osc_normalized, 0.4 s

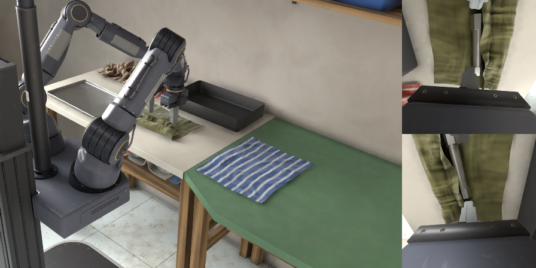R 520 -65 37, 0 -1 -100, 100 1 0, 0. L 519 63 37, 0 0 -100, -100 0 0, 0. Base. Camera -753 -1172 919, 70 53 -49, 63 -77 7

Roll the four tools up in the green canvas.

[0.080, -0.167, 0.069, 0.013, 0.006, -0.014, 0.73, -0.074, -0.106, 0.080, 0.005, -0.012, 0.000, -0.02, 0.000, 0.000, 0.000]
